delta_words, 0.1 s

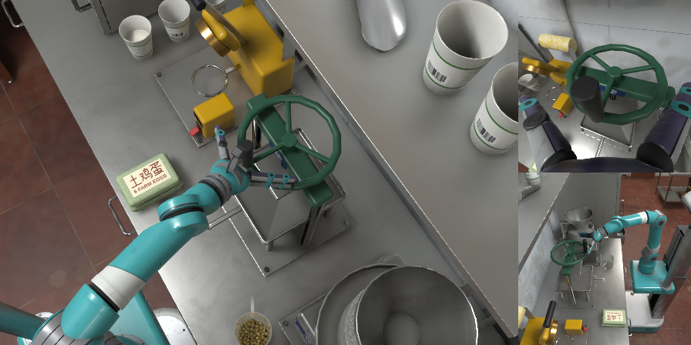R 11 1009 447, 56 40 72, 79 1 -62, 106, tips 0 -91 102, 10 91 104, -10 90 105. Camera 1476, 1 93 37, 100 -1 0

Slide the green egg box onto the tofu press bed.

R left 24 up 11 near 21t500503503i500495504m500498500
